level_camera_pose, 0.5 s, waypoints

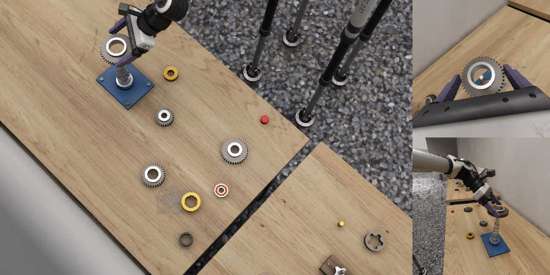R -220 1298 695, -71 68 -17, -23 0 97, 96. Base. Camera 1528, 2 95 32, 100 -2 0
R445824424429568483477500597096 B500500500

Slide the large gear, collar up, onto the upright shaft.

R445857422429568483477501597084
